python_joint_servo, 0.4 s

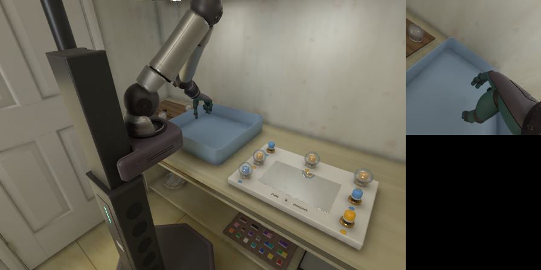R joints 26 44 53 128 63 -45 -61, 466 112 137, 0 0 -100, 100 -7 0, 67, tips 15 6 125, 23 88 126, 6 88 125, -10 40 66, -21 39 59. Torso joints 708. Base. Camera -302 -609 606, 63 60 -49, 66 -75 -5
arm.servo_j([0.449, 0.771, 0.921, 2.227, 1.102, -0.783, -1.065])
arm.gripper.move(0.067)
arm.move_thumb(0.015, 0.006, 0.125)
arm.move_index(0.023, 0.088, 0.126)
arm.move_middle(0.006, 0.088, 0.125)
arm.move_ring(-0.010, 0.040, 0.066)
arm.move_little(-0.021, 0.039, 0.059)
torso.move(0.708)
base.move(0.000, 0.000, 0.000)

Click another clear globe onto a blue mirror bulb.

arm.servo_j([0.154, 0.872, 0.960, 2.085, 1.189, -0.873, -1.149])
arm.move_index(0.023, 0.089, 0.126)
arm.move_little(-0.022, 0.039, 0.059)
